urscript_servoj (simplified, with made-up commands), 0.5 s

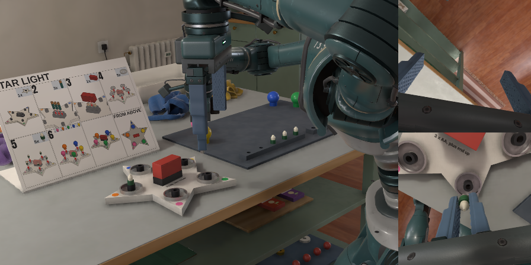R joints 73 35 -73 112 -100 102 59, 407 -118 117, 0 0 -100, 25 -97 0, 15. L joints 10 114 23 127 -50 100 -137, 268 318 329, 0 0 -100, 0 100 0, 110. Torso joints 414. Base. Camera 71 1070 562, 26 -91 -32, -96 -26 -5
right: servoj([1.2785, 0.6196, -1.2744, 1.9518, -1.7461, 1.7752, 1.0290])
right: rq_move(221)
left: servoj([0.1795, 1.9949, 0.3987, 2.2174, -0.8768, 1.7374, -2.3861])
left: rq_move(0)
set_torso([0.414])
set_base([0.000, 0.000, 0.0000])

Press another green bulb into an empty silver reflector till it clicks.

right: servoj([1.3336, 0.3160, -1.3920, 1.6333, -1.7923, 1.6837, 1.0337])
right: rq_move(255)
left: servoj([0.1797, 1.9964, 0.4004, 2.2163, -0.8738, 1.7378, -2.3860])
set_base([0.000, 0.000, 0.0002])
